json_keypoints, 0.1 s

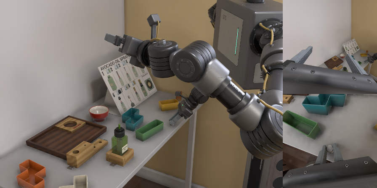R 248 -372 771, 65 -9 -75, -15 -99 0, 21. L 538 248 1374, 35 -93 -7, -86 -29 -41, 110. Camera 624 1218 1646, -12 -91 -40, -99 13 1
{"right": {"points": [170.3, -361.1, 861.1, 251.4, -352.2, 770.8, 245.5, -392.6, 770.7]}, "left": {"points": [496.2, 359.8, 1382.4, 482.2, 228.6, 1347.3, 594.5, 266.8, 1400.7]}}

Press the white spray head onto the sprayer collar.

{"right": {"points": [184.9, -365.2, 887.1, 264.6, -364.3, 796.7, 262.1, -384.6, 796.7]}, "left": {"points": [496.3, 359.7, 1382.4, 482.3, 228.6, 1347.3, 594.6, 266.8, 1400.6]}}
